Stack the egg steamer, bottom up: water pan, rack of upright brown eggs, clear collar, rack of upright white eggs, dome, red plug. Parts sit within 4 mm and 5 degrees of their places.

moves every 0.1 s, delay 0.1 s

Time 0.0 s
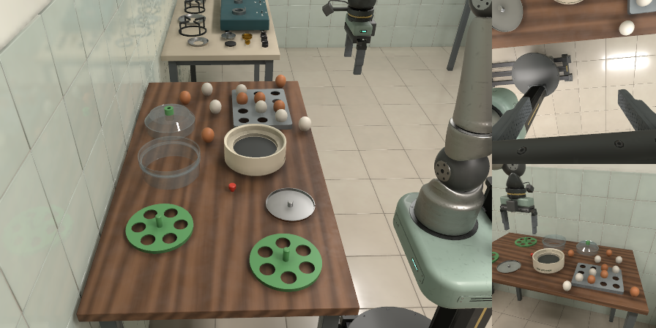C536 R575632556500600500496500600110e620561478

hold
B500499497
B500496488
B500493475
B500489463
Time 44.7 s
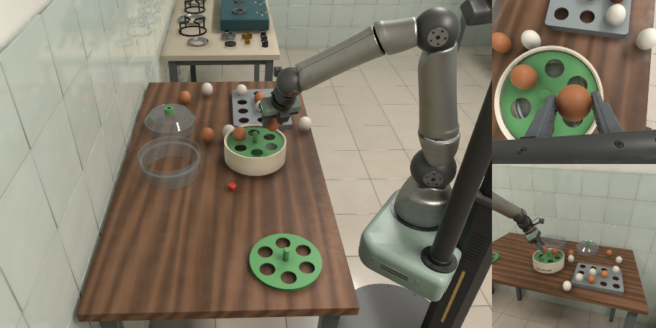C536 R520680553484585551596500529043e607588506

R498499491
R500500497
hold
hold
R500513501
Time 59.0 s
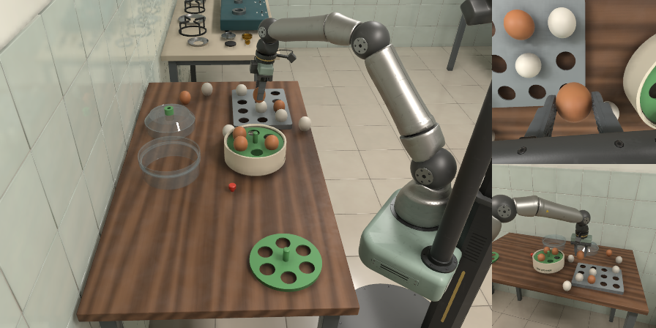C536 R510683603486599499510501401044e582609544

R496492449500497500500
R496492449500497500500
R496491449500497500500
R496492449
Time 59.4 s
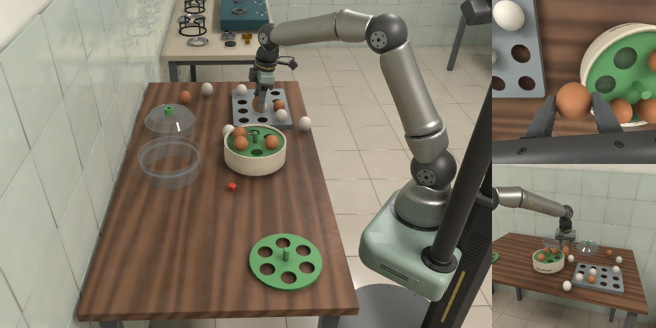C536 R509680581486599498515501401044e587600531

R497493449499498500500
R497494450499497500500
R496496450500497500500
R496499451500498500500
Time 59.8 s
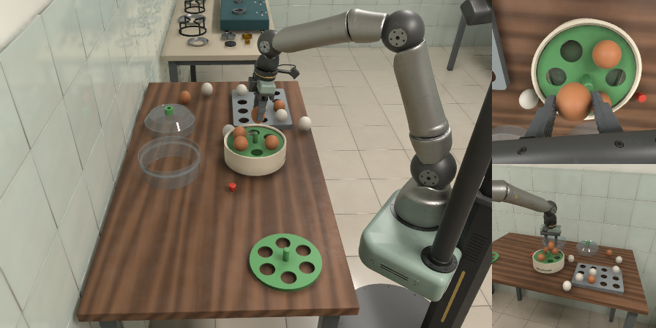C536 R509677561486599498518500402044e593594520

R497502456500498499500
R498505470
R498508484
R499506494
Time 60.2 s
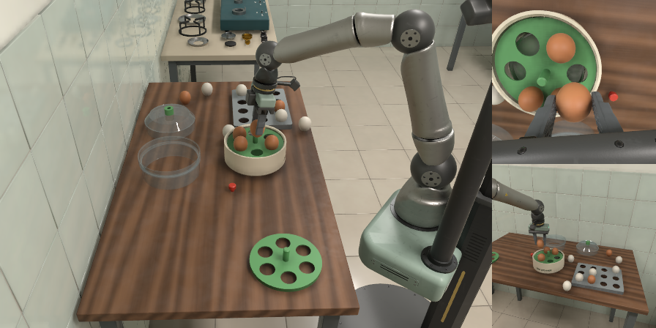C536 R508678542487599498521501402044e596592514

hold
hold
hold
R501513500
R501526500
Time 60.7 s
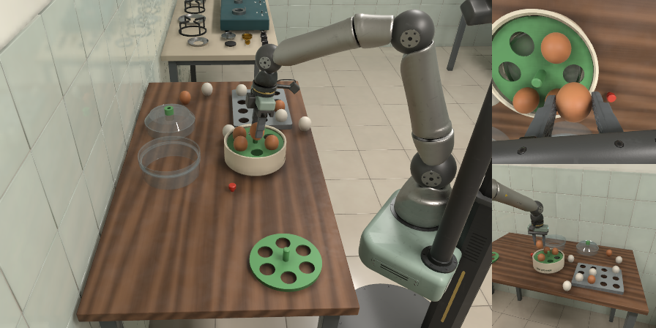C536 R508679541487599498521501402044e596592513

R500531500
R500529500
R500522500
R500513500
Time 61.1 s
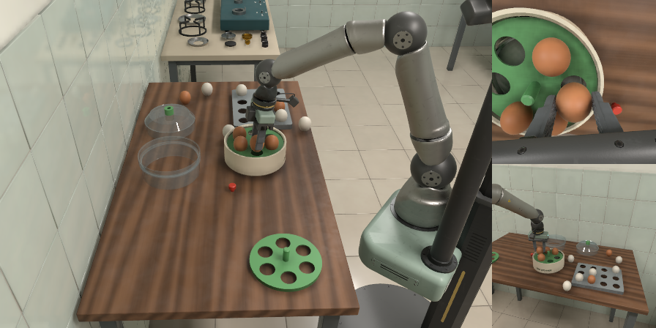C536 R508690541487599498521500402044e592594515

R501506500
R500503500500500501507
hold
hold
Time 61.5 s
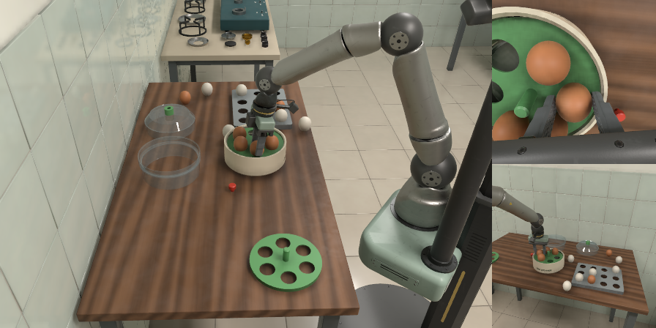C536 R508696541486599498521501402051e591594515

hold
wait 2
R500493500
R500483500
R500468501
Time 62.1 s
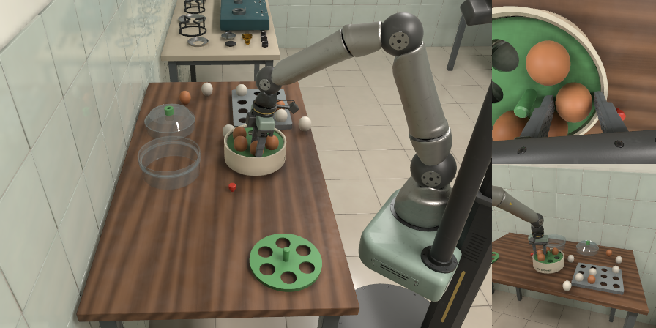C536 R508695541486599498521500402051e591594515

R498457504499501501512
R492454512499504505500
R485456523499507509500
R479465533498508512500
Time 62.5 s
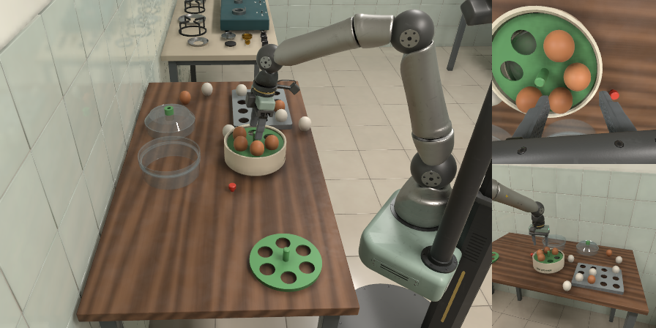C536 R506678543482598497518500402063e597592514

R475476541499509513500
R472487546500510513500
R471494548500510513500
R471499549500509514500
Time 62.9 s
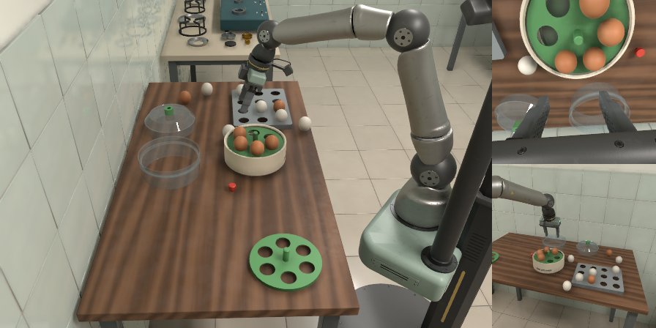C536 R495666560464593499504500400063e594594519

R471503549501509514500e487513525
R472505549502510514500
R472505550502510514500
R471505549502510514500
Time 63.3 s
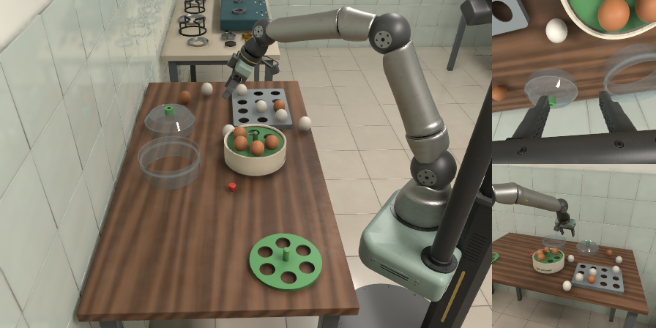C536 R482666581446584506490500401063e587599529

R471505549503510513500
R472505549504510513500
R472506550504510514500
R473508550505510514500
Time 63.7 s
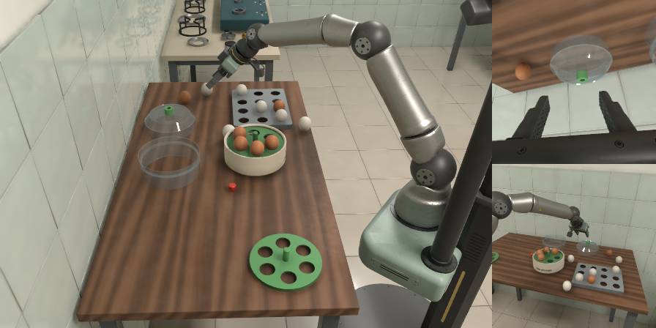C536 R469668603432572517475500403063e579608539

R473509549505510513500
R474513548506510513500
R475519546506509513500
R477526542507509512500
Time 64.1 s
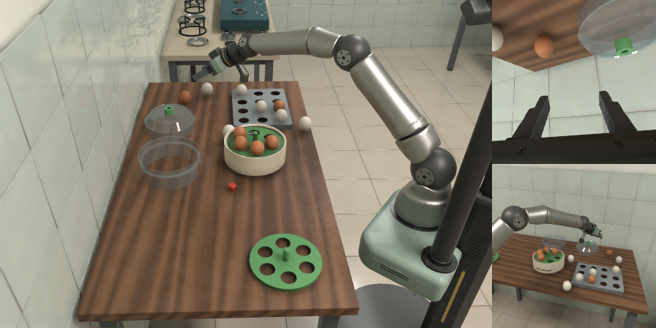C536 R456672625423555533461500408063e571622550

R480532538507510512500
R484539528506509510500
R490541519505507508500
R494533509
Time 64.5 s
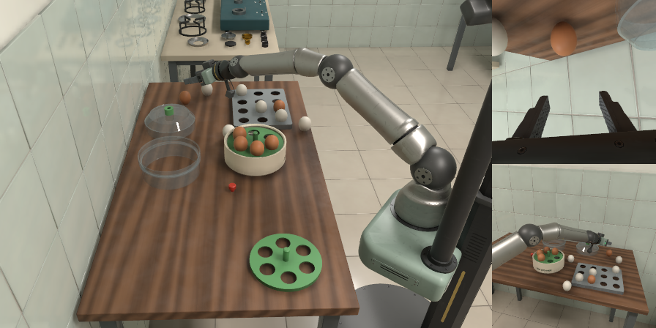C536 R447685641421539547449500414063e565641561

R499521504501501502500
R500509500
hold
hold
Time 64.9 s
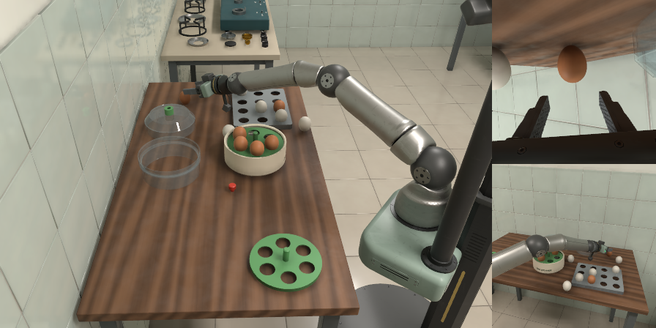C536 R446696644421534551446500416063e566650567

hold
hold
R499501499
hold
hold
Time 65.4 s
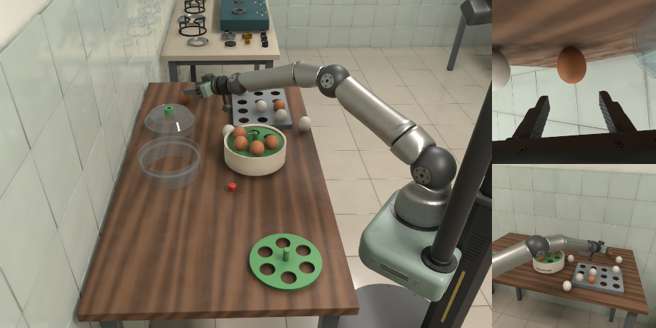C536 R446696643421534551446500416063e566650567

hold
R496505502
R492512505
R488521509
R486525511
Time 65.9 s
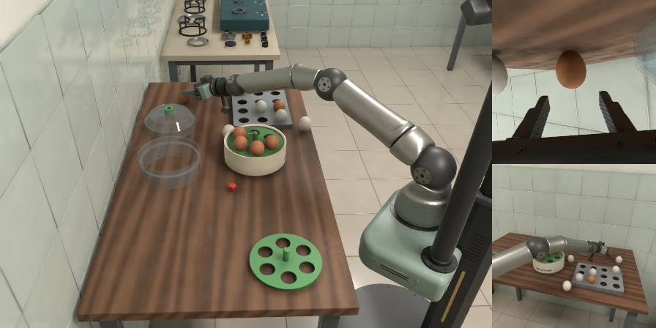C536 R444698644421534551446500416063e563654567

R487522509
R491513505
R496505502
hold
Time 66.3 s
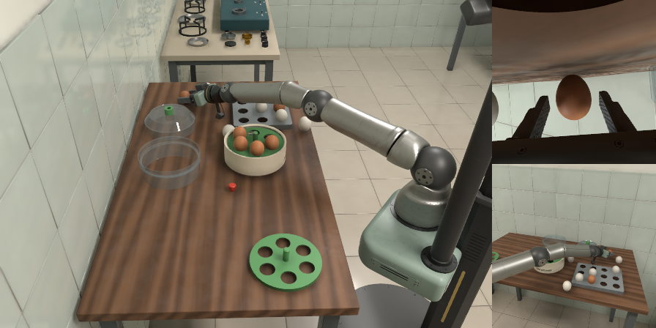C536 R439707648421534551446500416063e555671563

hold
R500500500500501500479
hold
R500500500
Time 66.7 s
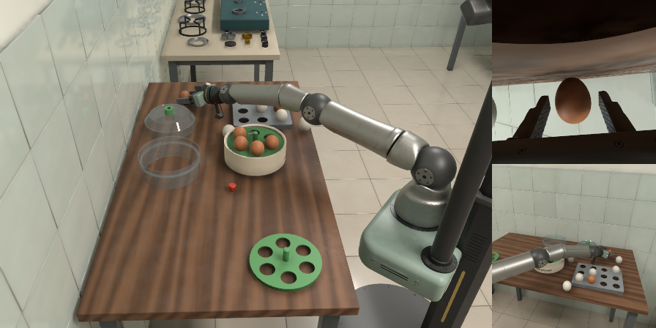C536 R439708648421534551445500416047e555672563

hold
hold
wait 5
R501493500
R503487499500499500500
